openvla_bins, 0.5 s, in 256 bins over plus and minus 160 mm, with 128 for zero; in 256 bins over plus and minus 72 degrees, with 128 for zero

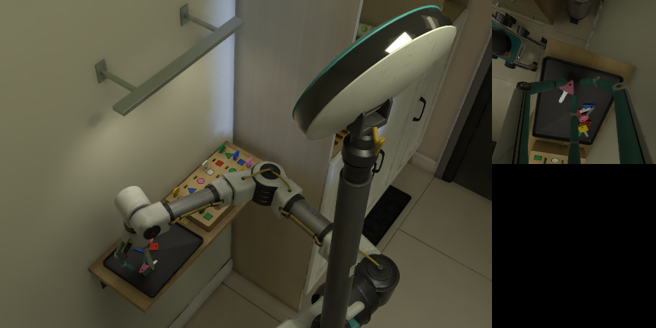R -308 299 1694, -7 67 74, -65 -59 47, 33, tips 0 -23 199, 18 10 199, -20 12 200. Base. Camera 1514, 3 -67 -74

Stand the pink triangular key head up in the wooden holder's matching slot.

181 85 132 133 84 78 44 128 128 128 128 128 128 128 128 128 128 128 128
